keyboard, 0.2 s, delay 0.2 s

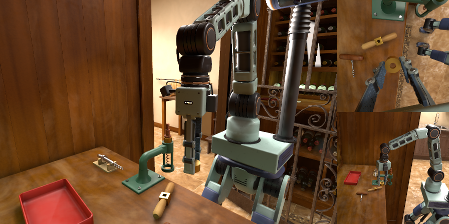R 58 226 448, -1 100 0, 38 1 93, 38. Base. Camera 338, 0 23 97, 100 0 0

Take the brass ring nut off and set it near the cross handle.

> d5 f23 s14 e5 x10
